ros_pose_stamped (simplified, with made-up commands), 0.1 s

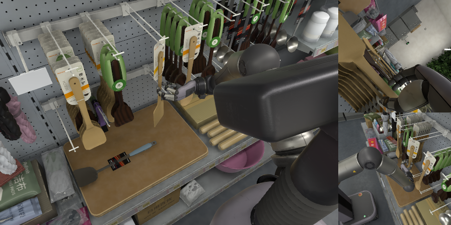R 582 -115 405, 85 52 0, -52 85 0, 23, tips 13 22 104, 20 57 105, 5 57 105, -8 34 55. Camera 36 216 1014, 54 -36 -76, -53 -85 2
pose: {position: {x: 0.5819, y: -0.1147, z: 0.4050}, orientation: {x: -0.191, y: 0.679, z: 0.193, w: 0.682}}
gripper: {position: 0.0226}
thumb: {thumb_x: 0.0127, thumb_y: 0.0220, thumb_z: 0.1043}
index: {index_x: 0.0197, index_y: 0.0571, index_z: 0.1051}
middle: {middle_x: 0.0049, middle_y: 0.0574, middle_z: 0.1055}
ring: {ring_x: -0.0084, ring_y: 0.0340, ring_z: 0.0553}

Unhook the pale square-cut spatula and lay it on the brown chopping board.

pose: {position: {x: 0.5837, y: -0.1136, z: 0.4042}, orientation: {x: -0.191, y: 0.679, z: 0.193, w: 0.682}}
gripper: {position: 0.0229}
thumb: {thumb_x: 0.0129, thumb_y: 0.0218, thumb_z: 0.1044}
index: {index_x: 0.0197, index_y: 0.0571, index_z: 0.1050}
middle: {middle_x: 0.0049, middle_y: 0.0575, middle_z: 0.1055}
ring: {ring_x: -0.0083, ring_y: 0.0340, ring_z: 0.0554}
